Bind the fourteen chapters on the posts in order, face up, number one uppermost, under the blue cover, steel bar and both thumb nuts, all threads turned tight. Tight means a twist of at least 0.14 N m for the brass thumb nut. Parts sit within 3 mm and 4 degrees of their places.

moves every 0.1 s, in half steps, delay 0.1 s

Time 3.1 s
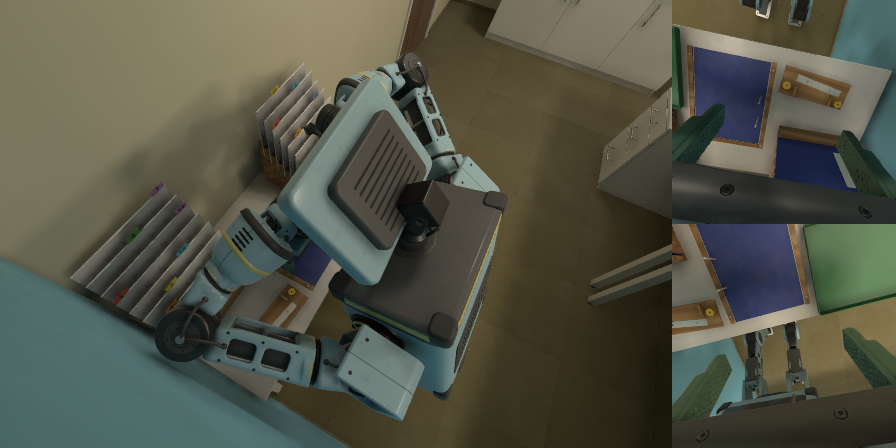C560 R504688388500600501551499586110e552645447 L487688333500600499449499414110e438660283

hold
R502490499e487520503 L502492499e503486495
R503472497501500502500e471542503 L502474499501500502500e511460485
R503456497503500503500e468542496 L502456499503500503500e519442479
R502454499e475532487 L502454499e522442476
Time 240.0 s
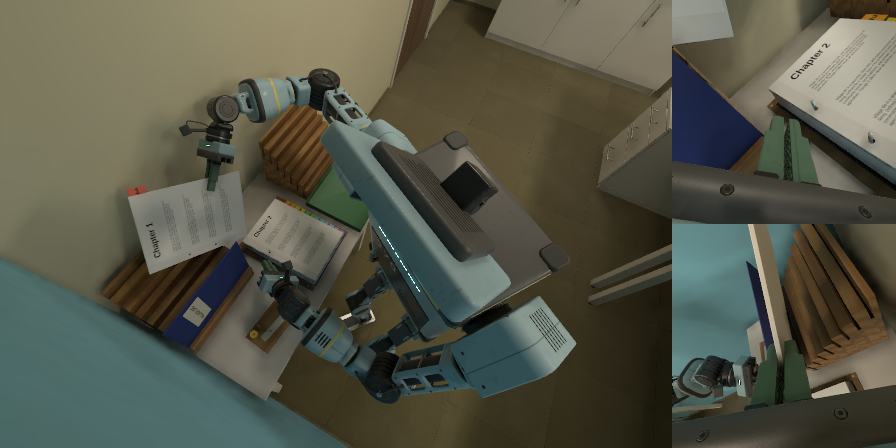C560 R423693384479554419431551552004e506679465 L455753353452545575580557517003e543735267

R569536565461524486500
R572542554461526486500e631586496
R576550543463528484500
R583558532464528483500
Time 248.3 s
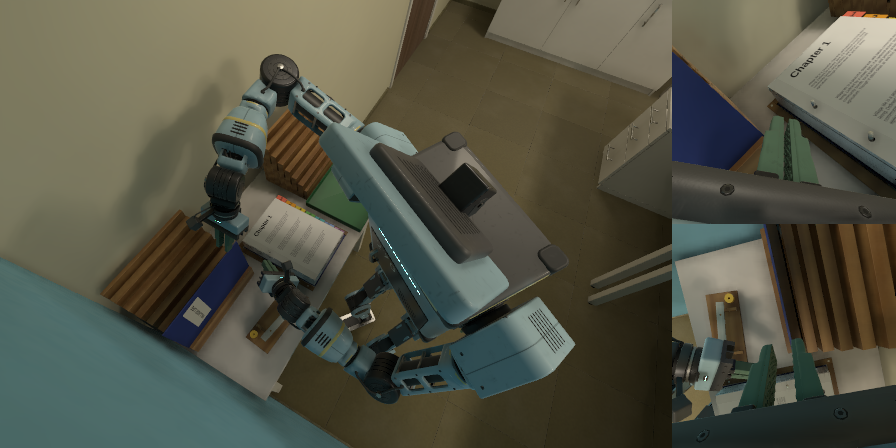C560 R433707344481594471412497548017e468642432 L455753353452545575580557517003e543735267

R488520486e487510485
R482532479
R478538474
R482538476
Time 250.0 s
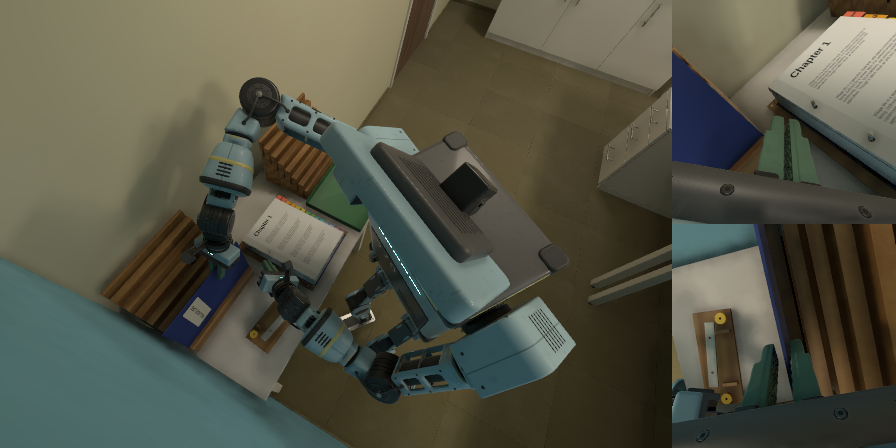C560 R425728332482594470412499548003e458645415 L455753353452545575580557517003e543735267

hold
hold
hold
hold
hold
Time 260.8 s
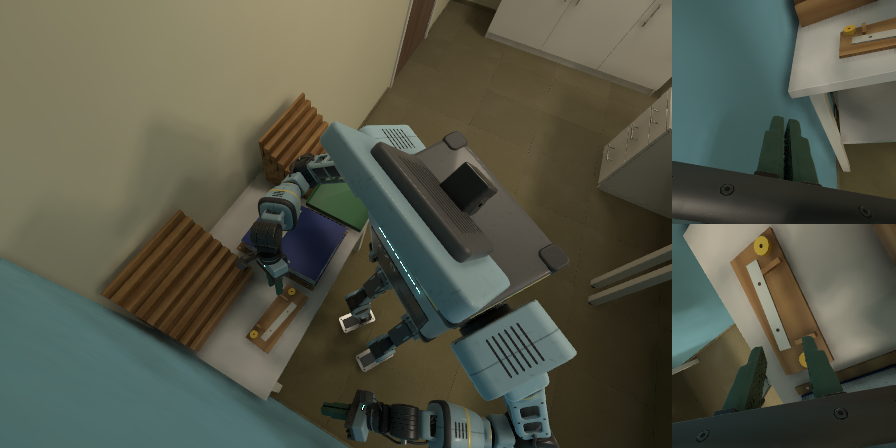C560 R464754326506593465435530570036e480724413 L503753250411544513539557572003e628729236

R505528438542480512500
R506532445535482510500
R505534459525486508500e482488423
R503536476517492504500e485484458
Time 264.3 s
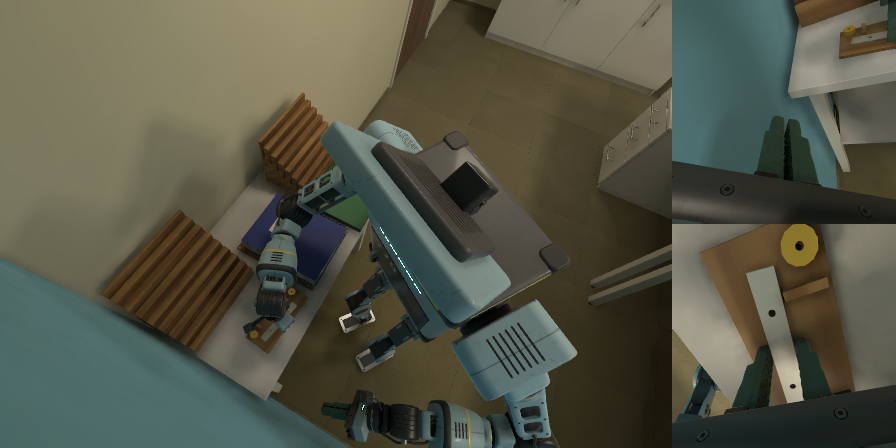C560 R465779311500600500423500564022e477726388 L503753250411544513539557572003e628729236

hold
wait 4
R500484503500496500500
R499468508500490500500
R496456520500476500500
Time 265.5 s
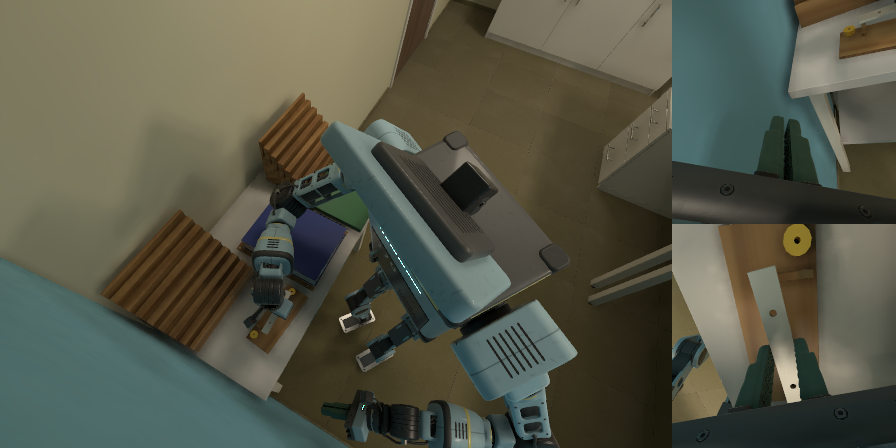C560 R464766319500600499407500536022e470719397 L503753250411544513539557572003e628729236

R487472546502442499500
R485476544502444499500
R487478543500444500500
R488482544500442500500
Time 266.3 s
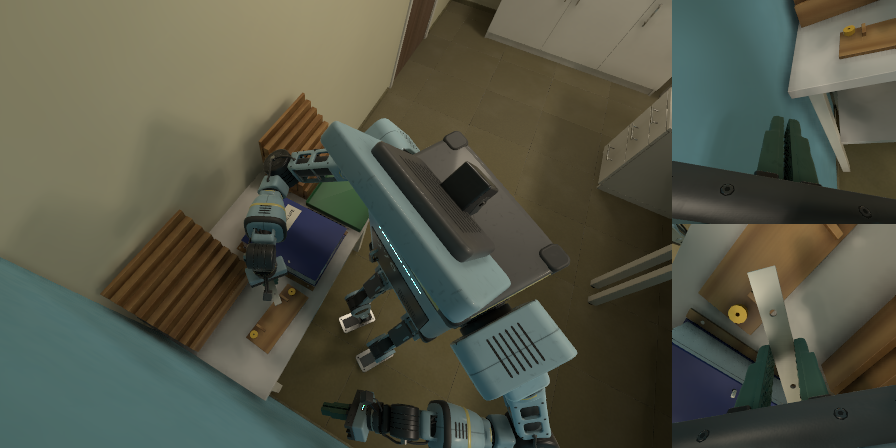C560 R458757339500600500413500450022e467705417 L503753250411544513539557572003e628729236

R488498544500444500500
R490502543500448500500
R492506543500454500500
R498510538500468500500
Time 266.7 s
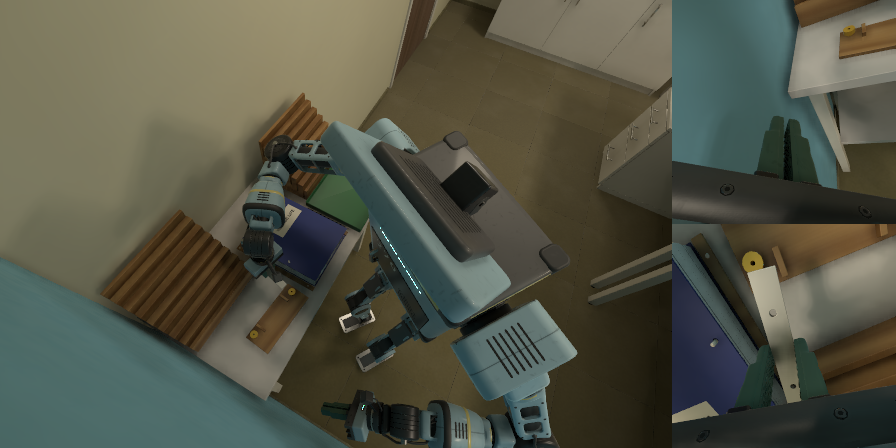C560 R456757349500600500440500420022e468700426 L503753250411544513539557572003e628729236

R505510530500480500500
R504506517
hold
hold
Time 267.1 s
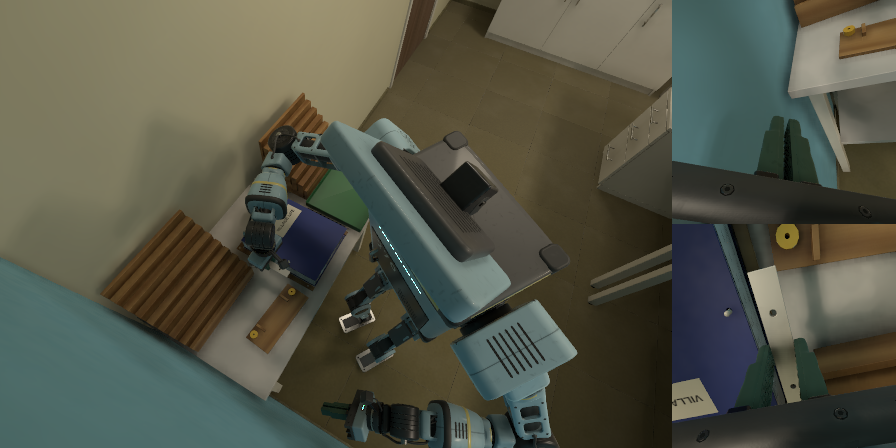C560 R456759354500600500451500413022e470698430 L503753250411544513539557572003e628729236

hold
hold
R507500508
R510500515501500502500
R513500518
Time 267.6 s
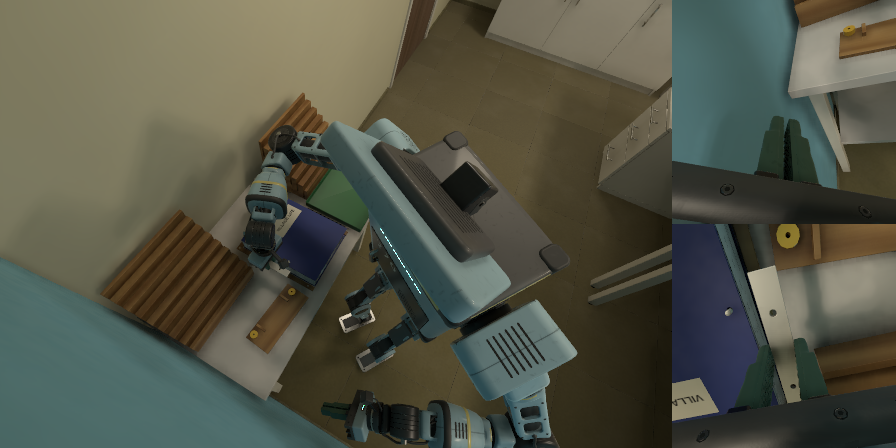C560 R457759355500600500451500413022e471698431 L503753250411544513539557572003e628729236

R513500518
R513500518
R512500516
R509500513
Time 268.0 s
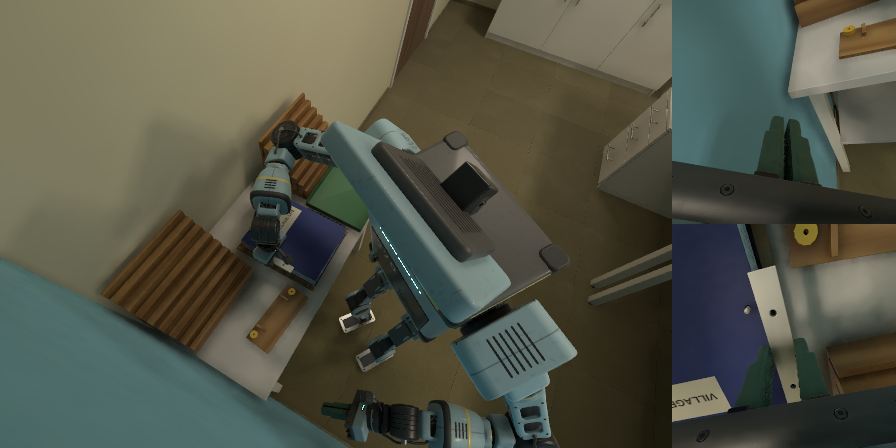C560 R460759359499600500451500413022e473696435 L503753250411544513539557572003e628729236

R508500512
R508500512
R506502510
R507504508
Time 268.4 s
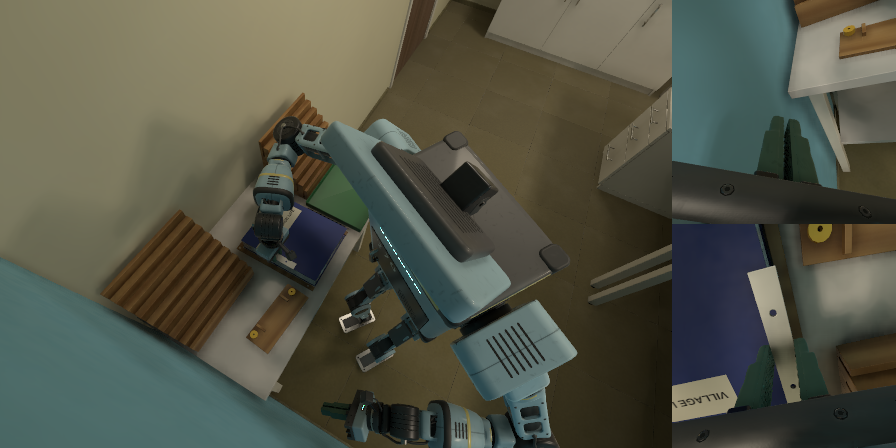C560 R462759362499600500451500413022e474695437 L503753250411544513539557572003e628729236

R507504508
R504506507
R502508506
hold
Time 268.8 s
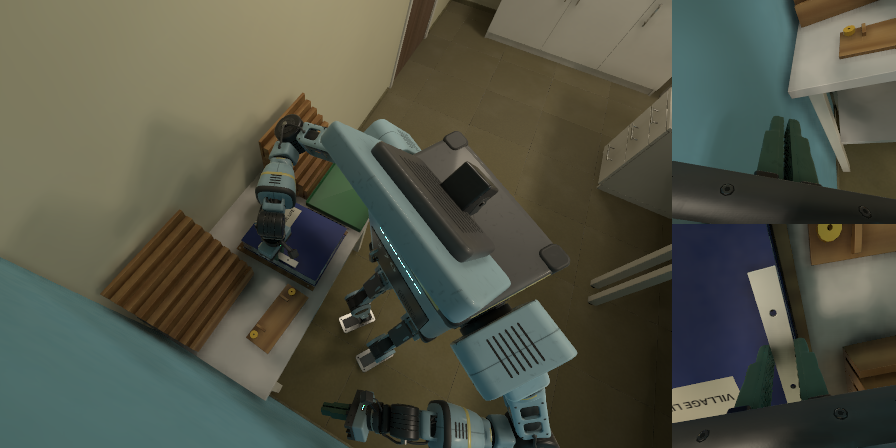C560 R463761363500600500451500413022e475695438 L503753250411544513539557572003e628729236

hold
hold
R500502500
R500506500
R502510499
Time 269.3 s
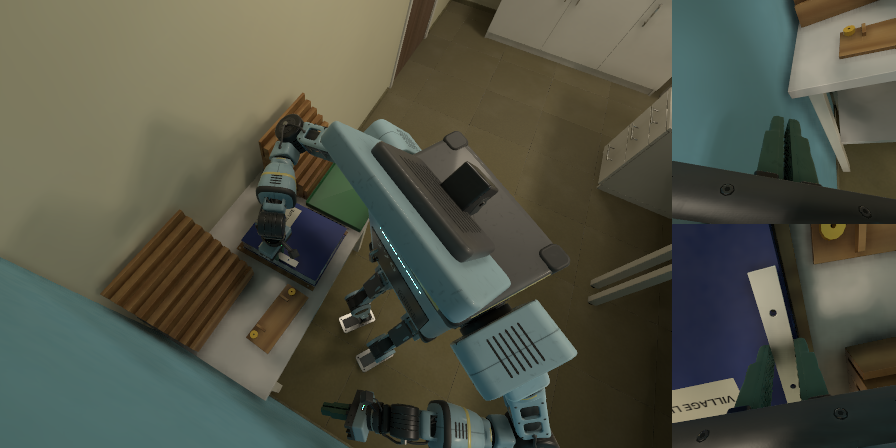C560 R463762363500600500451500413022e475695438 L503753250411544513539557572003e628729236

R502510499
R500510500
R498510501
R500510500
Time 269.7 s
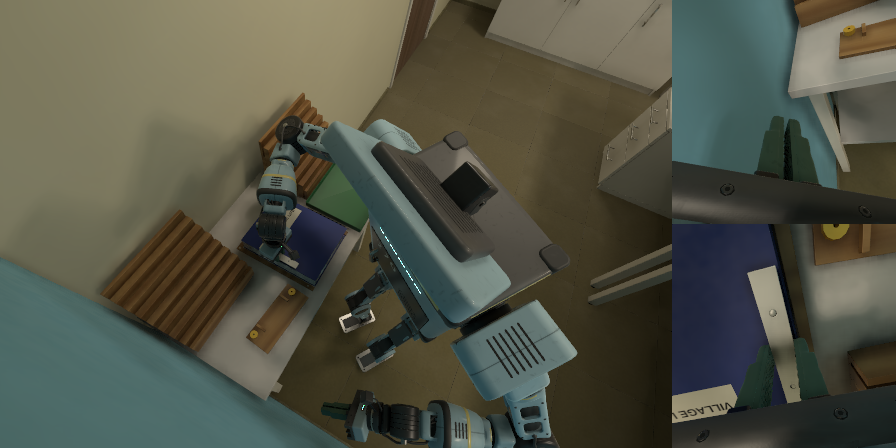C560 R463764363500600500451500413022e475696438 L503753250411544513539557572003e628729236

R500508500
R500508500
R500510500
R500500500
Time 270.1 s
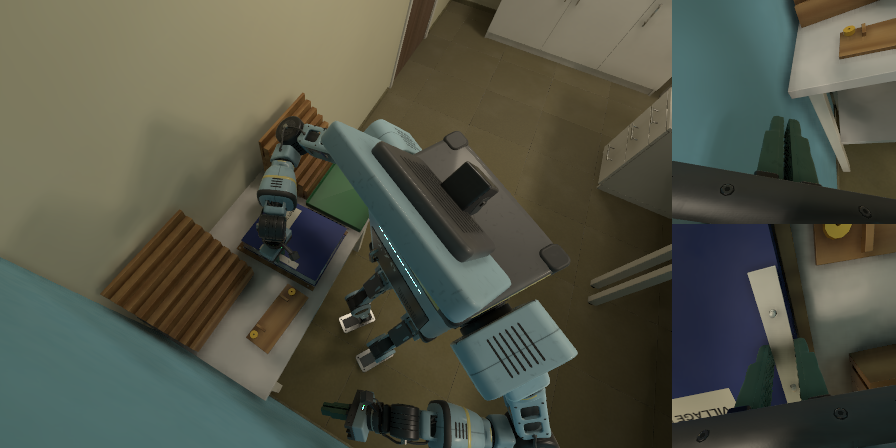C560 R463765363500600500451500413022e475697438 L503753250411544513539557572003e628729236

hold
hold
hold
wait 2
R500500500500500500512
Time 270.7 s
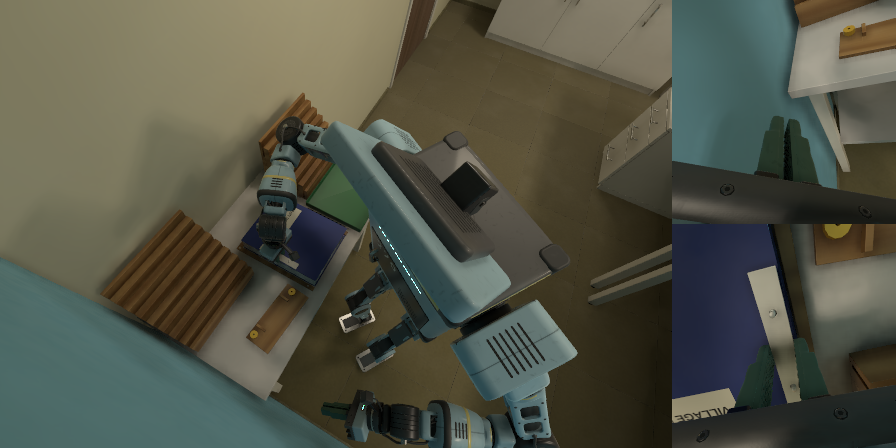C560 R463765363500600500451500413022e475697438 L503753250411544513539557572003e628729236

hold
R500498500
hold
R500498500500500500505
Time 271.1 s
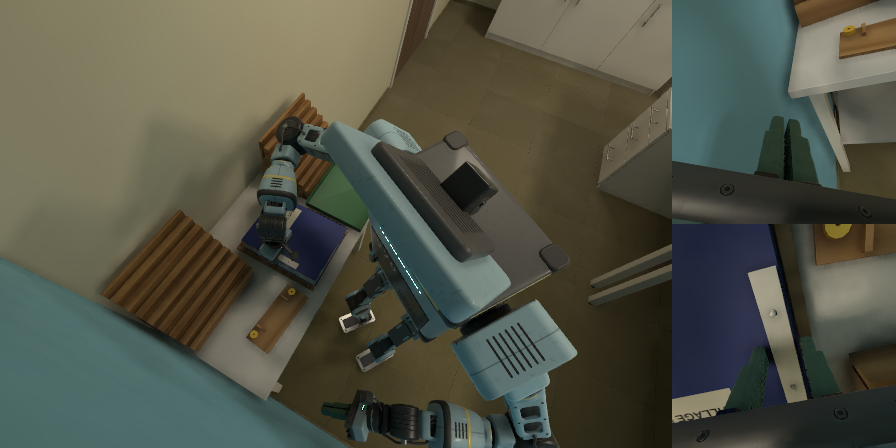C560 R463765363500600500451500413034e475697438 L503753250411544513539557572003e628729236

R500488500500498500500
R500472497
R503462492500492500500
R508458482500480500500
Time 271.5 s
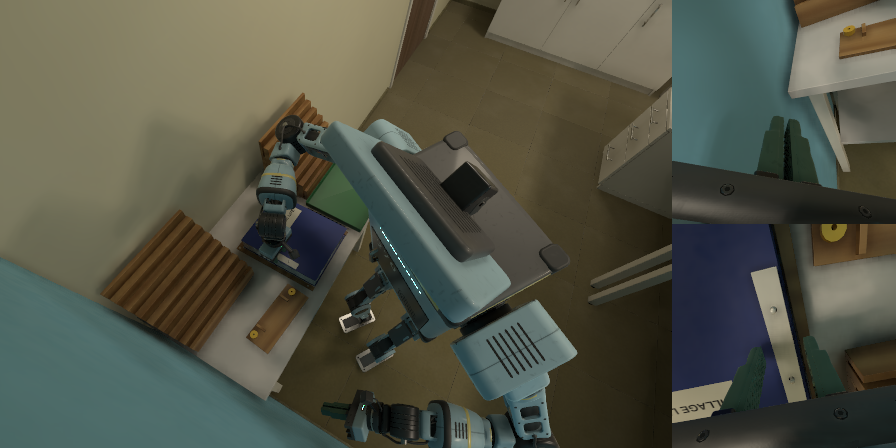C560 R463760362499600500453500411039e475695438 L503753250411544513539557572003e628729236

R515464466500464500500
R523478446502450499500
R529490433502434499500
R531496426500426500500
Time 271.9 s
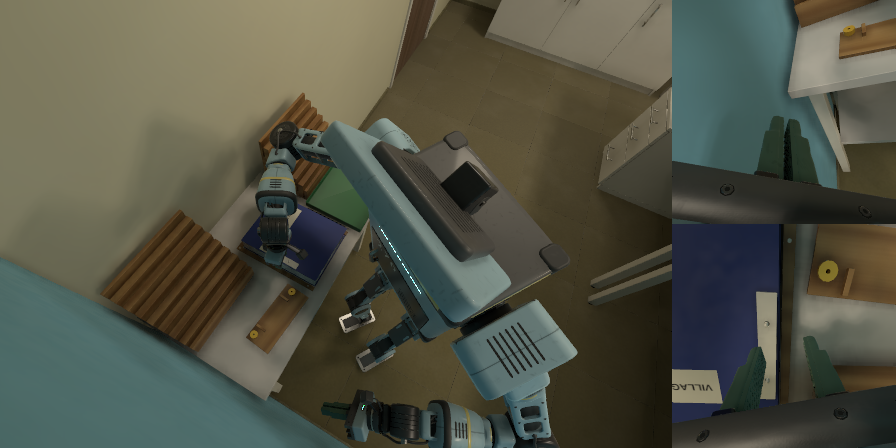C560 R467754354500600500482500402039e471697432 L503753250411544513539557572003e628729236

R531504429500428500500
R528514437500436500500
R522526452500452500500
R514538470500470500500
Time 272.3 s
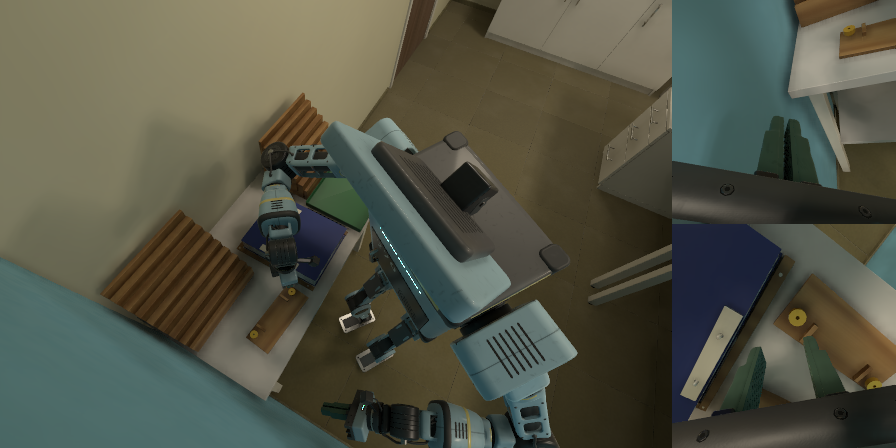C560 R474757338499600501536501407039e465704414 L503753250411544513539557572003e628729236

R507542484499484498500
R503538495499494498500
R502524499
hold
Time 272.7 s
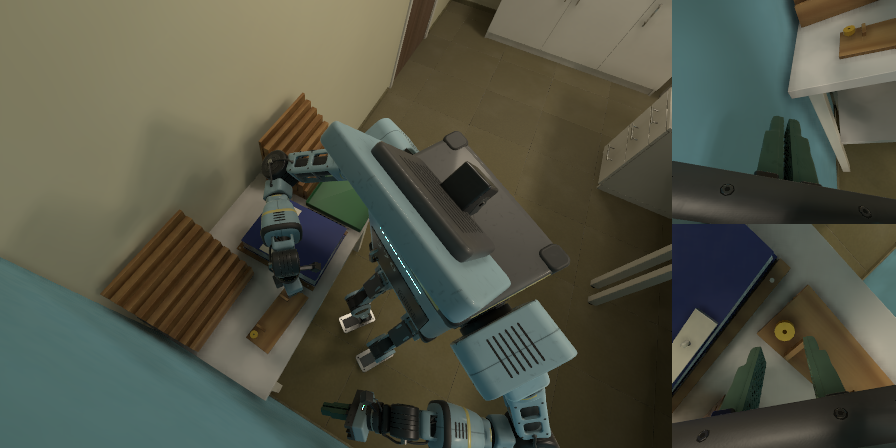C560 R475765336500600500543500410039e466707412 L503753250411544513539557572003e628729236

hold
R498512501
R498522501
R501528502
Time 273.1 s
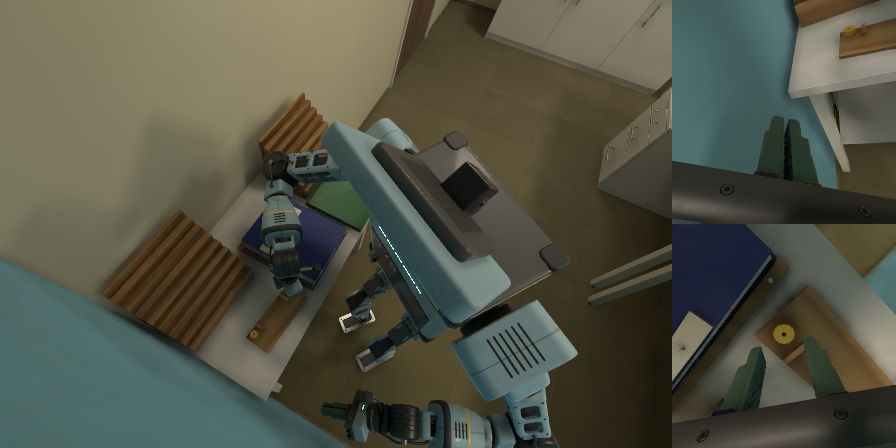C560 R475767336500600500543500410039e466708412 L503753250411544513539557572003e628729236

R502530499
R502532499
R500532500
R500530500
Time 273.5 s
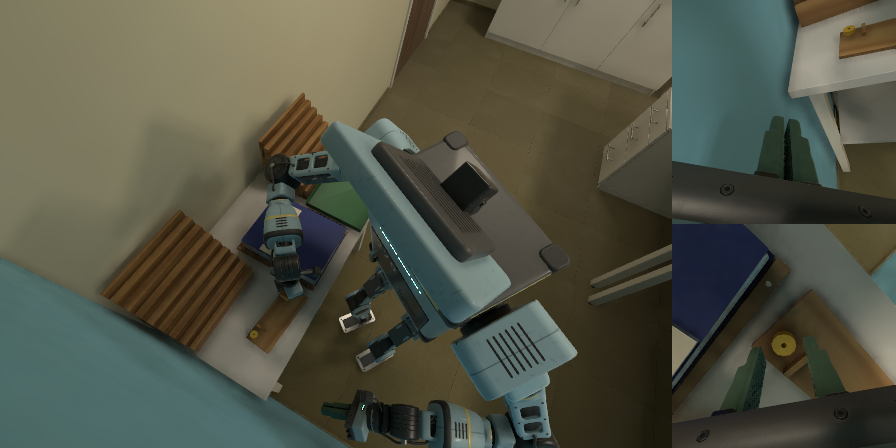C560 R475774336500600500543500410039e468710412 L503753250411544513539557572003e628729236

R500526500
hold
R500504500
hold
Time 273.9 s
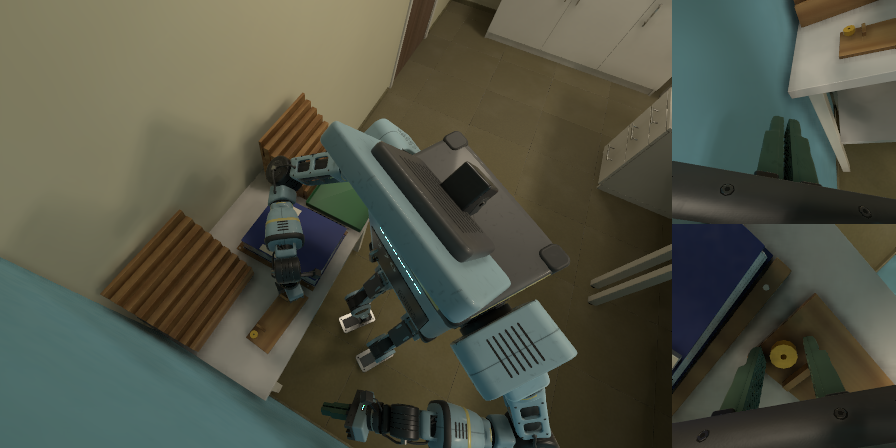C560 R475778336500600500543500410039e469712411 L503753250411544513539557572003e628729236

R498500501500500500462
hold
R500500500
hold
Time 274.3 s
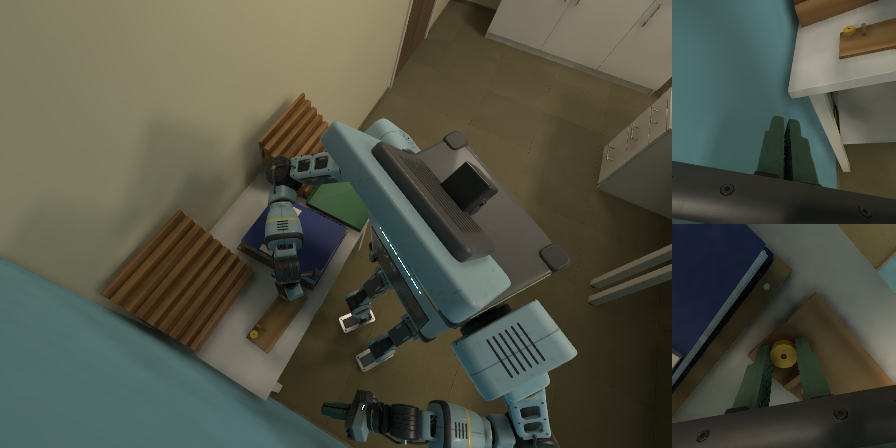C560 R475778336500600500543500410024e469712412 L503753250411544513539557572003e628729236

hold
hold
R500486500
R500470503
R498450507
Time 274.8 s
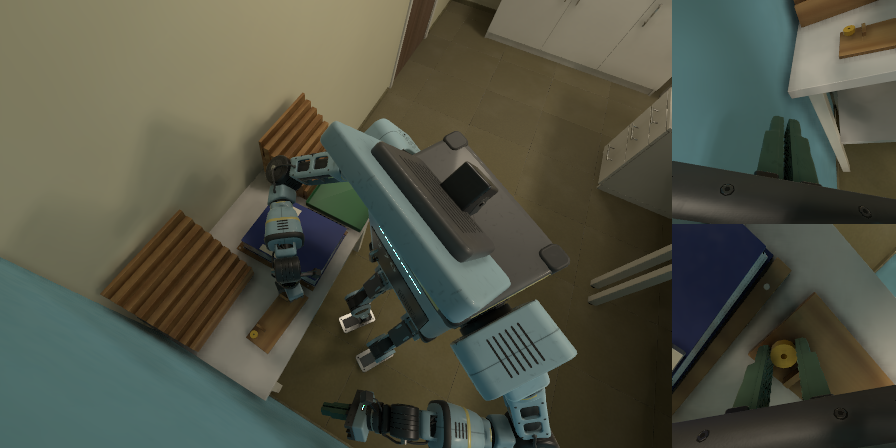C560 R475775336500600500543500410024e468710412 L503753250411544513539557572003e628729236

R499434511
R497424521
R495422534
R492434546
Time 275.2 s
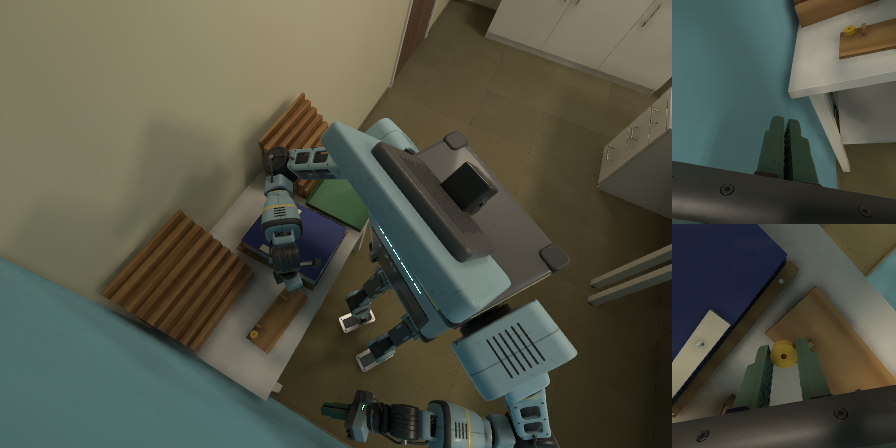C560 R474759341500600500543500410024e466703417 L503753250411544513539557572003e628729236

R492448555
R491468563
R491484563
R493498551
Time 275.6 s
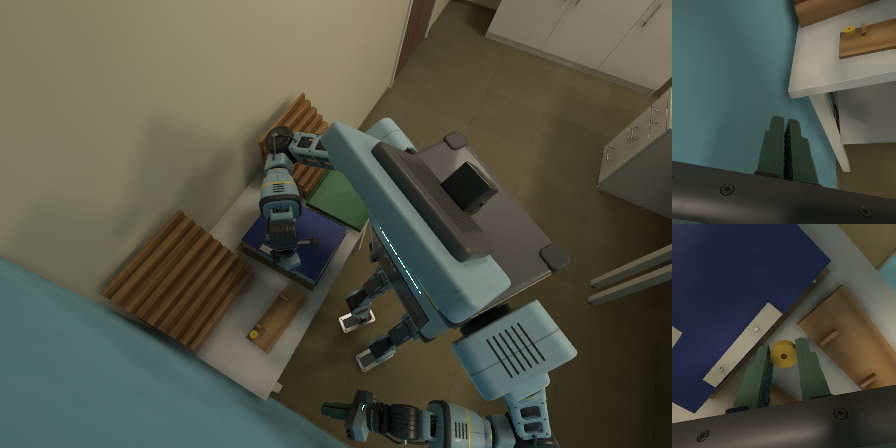C560 R472751354500600500543500410024e469695431 L503753250411544513539557572003e628729236

R495506534
R496506517
hold
R500500500
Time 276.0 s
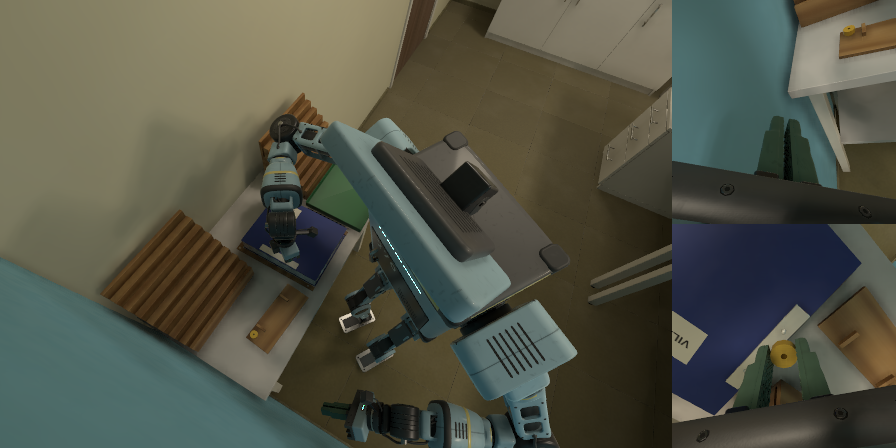C560 R472752358500600500543500410024e471692435 L503753250411544513539557572003e628729236

hold
R500502500
R500510500
R500520500
R500524500
R501526502
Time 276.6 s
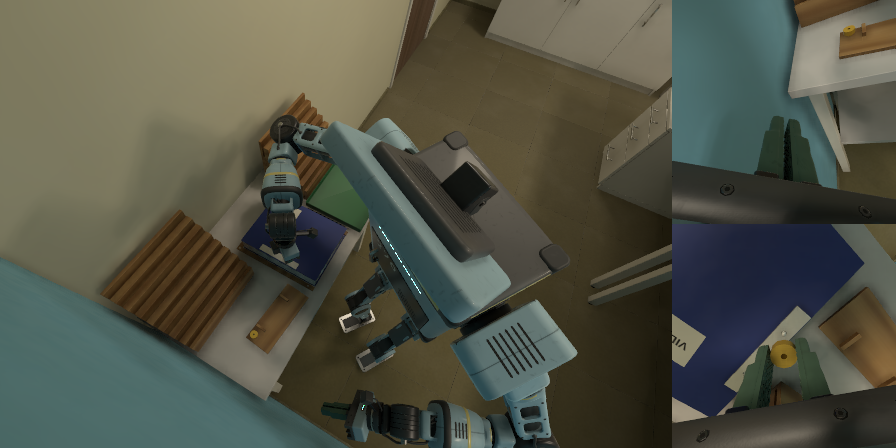C560 R472755359500600500543500410024e472694435 L503753250411544513539557572003e628729236

R501528502
R500528500
R500526500
R500520500
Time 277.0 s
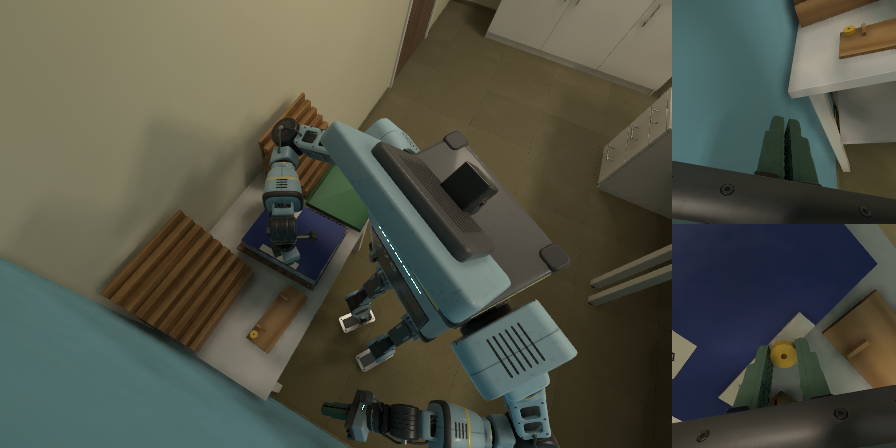C560 R472761359500600500543500410024e472696435 L503753250411544513539557572003e628729236

R500512500
hold
hold
R500500500
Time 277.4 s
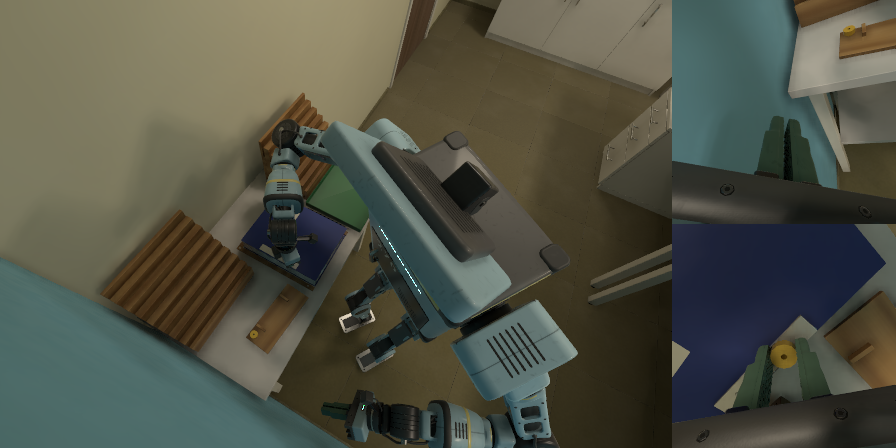C560 R472763359500600500543500410024e473697435 L503753250411544513539557572003e628729236

hold
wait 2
R500502500498544501500
R500502500498588501500
R500502500500604500500
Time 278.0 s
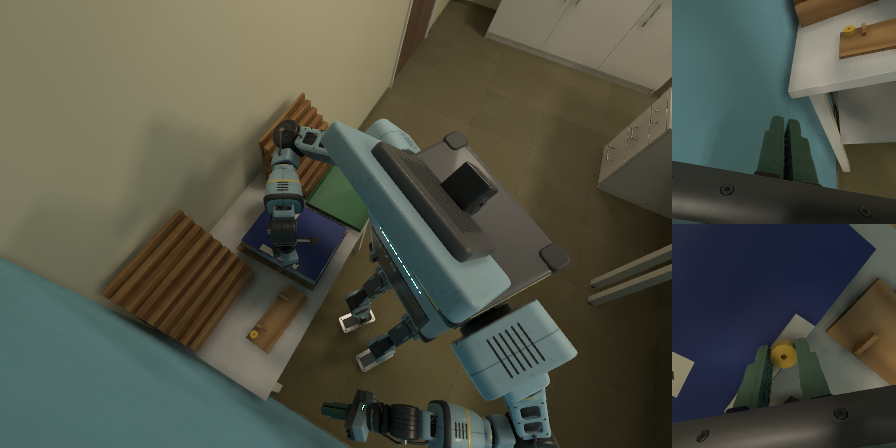C560 R472763359499600500512500401024e474698435 L503753250411544513539557572003e628729236

R500502500499604498500
R500502500499606498500
R500502500500604500500
R500502500500604500500
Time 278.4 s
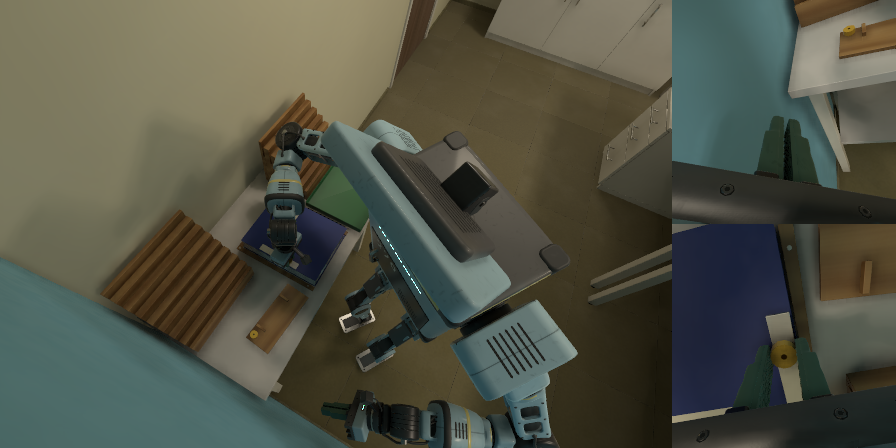C560 R472763358500600500438500422024e476701435 L503753250411544513539557572003e628729236

R501502502500604500500
R501502502500606500500
R501502502500606500500
R501502502500606500500e508512501
